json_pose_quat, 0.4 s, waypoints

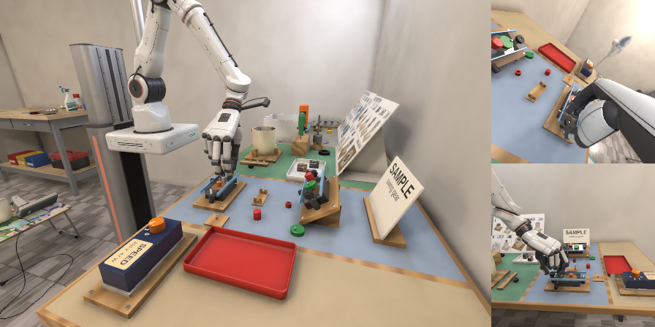R 491 -160 69, -1 0 -100, -4 -100 0, 35, tips 22 42 177, 33 93 178, 9 102 180, -14 58 91, -30 56 83. Base. Camera 775 -804 340, -31 89 -34, 95 33 -3
{"arm": {"position": [0.491, -0.160, 0.069], "rotation": [0.000, 1.000, -0.020, -0.003], "gripper": 0.035, "thumb": [0.022, 0.042, 0.177], "index": [0.033, 0.093, 0.178], "middle": [0.009, 0.102, 0.180], "ring": [-0.014, 0.058, 0.091], "little": [-0.030, 0.056, 0.083]}, "base": [0.000, 0.000, 0.000]}

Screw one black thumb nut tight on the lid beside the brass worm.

{"arm": {"position": [0.489, -0.158, 0.065], "rotation": [0.003, 0.988, 0.154, 0.001], "gripper": 0.021, "thumb": [0.022, 0.047, 0.177], "index": [0.033, 0.086, 0.178], "middle": [0.009, 0.090, 0.178], "ring": [-0.014, 0.057, 0.093], "little": [-0.030, 0.056, 0.085]}}
